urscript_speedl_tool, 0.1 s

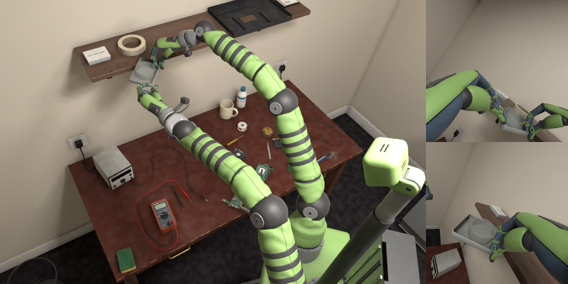R -160 921 1149, -29 95 9, -93 -30 23, 0, tips 14 33 146, 24 47 144, 6 48 144. L -175 884 979, -15 25 96, 94 34 6, 7, tips 16 -24 147, 16 -59 144, 5 -34 83. Camera 2363, 4 77 64, 100 -5 0

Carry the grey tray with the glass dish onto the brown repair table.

speedl(in_tool([0.000, 0.000, 0.000, 0.00, 0.00, 0.00]), a=5) # right
rq_move(255) # right
set_thumb([0.000, 0.000, 0.000]) # right
set_index([0.000, 0.000, 0.000]) # right
set_middle([0.000, 0.000, 0.000]) # right
speedl(in_tool([0.002, 0.013, 0.106, 0.00, 0.00, 0.00]), a=5) # left
rq_move(240) # left
set_thumb([0.000, 0.000, 0.000]) # left
set_index([0.000, 0.000, 0.000]) # left
set_middle([0.000, 0.000, 0.000]) # left
